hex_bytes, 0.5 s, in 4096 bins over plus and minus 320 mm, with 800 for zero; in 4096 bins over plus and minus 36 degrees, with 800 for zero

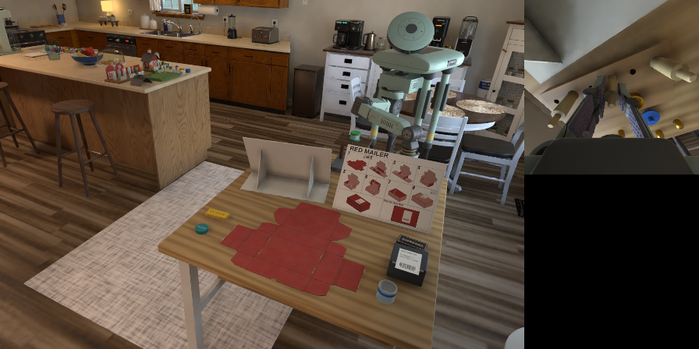R 687 841 1514, 0 100 0, -55 0 83, 20. Base. Camera 927, 1 48 88, 100 -2 0

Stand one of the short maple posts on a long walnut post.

7FF80D6EA800800800E67800800800
